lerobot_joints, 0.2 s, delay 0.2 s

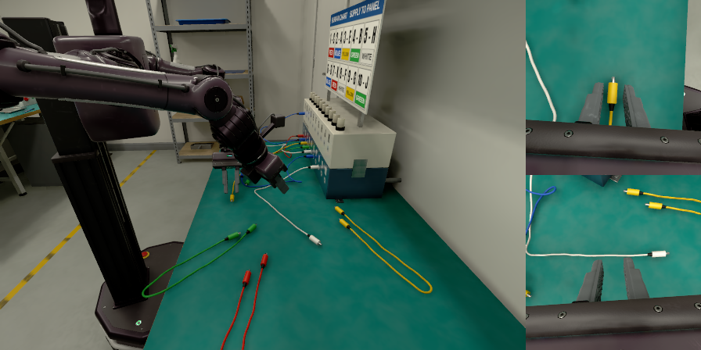R joints 67 116 -77 128 -42 5 88, 402 -417 139, 54 18 -82, 31 -95 -1, 24. L joints 79 3 -102 94 -45 -2 71, 321 -219 35, -16 -55 -82, -96 28 0, 24. Torso joints 637. Base. Camera 189 -916 449, 29 84 -46, 94 -34 -2
{"right_j1.pos": 66.6, "right_j2.pos": 115.8, "right_j3.pos": -77.5, "right_j4.pos": 128.1, "right_j5.pos": -41.9, "right_j6.pos": 4.6, "right_j7.pos": 88.0, "right_grip.pos": 22, "left_j1.pos": 79.3, "left_j2.pos": 2.5, "left_j3.pos": -101.6, "left_j4.pos": 94.2, "left_j5.pos": -45.0, "left_j6.pos": -1.5, "left_j7.pos": 71.5, "left_grip.pos": 22, "t1.pos": 637.4, "forward.pos": 0.0, "left.pos": 0.0, "turn_left.pos": 0.0}

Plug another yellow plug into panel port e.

{"right_j1.pos": 66.6, "right_j2.pos": 115.8, "right_j3.pos": -77.5, "right_j4.pos": 128.1, "right_j5.pos": -41.9, "right_j6.pos": 4.6, "right_j7.pos": 88.0, "right_grip.pos": 22, "left_j1.pos": 77.3, "left_j2.pos": 2.3, "left_j3.pos": -103.1, "left_j4.pos": 93.0, "left_j5.pos": -43.3, "left_j6.pos": -2.9, "left_j7.pos": 69.9, "left_grip.pos": 22, "t1.pos": 637.4, "forward.pos": 0.2, "left.pos": 0.0, "turn_left.pos": 0.0}
